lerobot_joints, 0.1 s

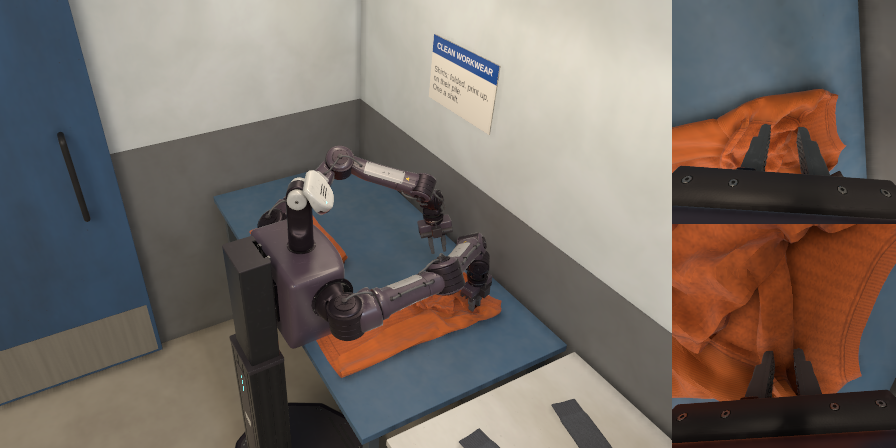R joints 97 7 -122 51 -64 22 35, 650 -101 820, 10 3 -99, 97 23 10, 21. L joints 118 17 -123 74 -60 29 36, 620 87 951, 15 -14 -98, 89 -40 20, 30. Torso joints 651. Base. Camera -459 -1181 2237, 38 72 -58, 88 -48 -1
{"right_j1.pos": 97.5, "right_j2.pos": 6.8, "right_j3.pos": -122.0, "right_j4.pos": 50.9, "right_j5.pos": -63.7, "right_j6.pos": 21.9, "right_j7.pos": 35.2, "right_grip.pos": 19, "left_j1.pos": 117.6, "left_j2.pos": 16.8, "left_j3.pos": -123.0, "left_j4.pos": 74.2, "left_j5.pos": -60.3, "left_j6.pos": 28.6, "left_j7.pos": 36.4, "left_grip.pos": 27, "t1.pos": 651.1, "forward.pos": 0.0, "left.pos": 0.0, "turn_left.pos": 0.0}

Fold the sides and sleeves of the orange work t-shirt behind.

{"right_j1.pos": 97.3, "right_j2.pos": 6.7, "right_j3.pos": -122.0, "right_j4.pos": 50.6, "right_j5.pos": -63.6, "right_j6.pos": 22.0, "right_j7.pos": 35.2, "right_grip.pos": 18, "left_j1.pos": 117.6, "left_j2.pos": 16.7, "left_j3.pos": -123.1, "left_j4.pos": 74.1, "left_j5.pos": -60.3, "left_j6.pos": 28.7, "left_j7.pos": 36.4, "left_grip.pos": 27, "t1.pos": 651.0, "forward.pos": 0.2, "left.pos": 0.0, "turn_left.pos": 0.0}
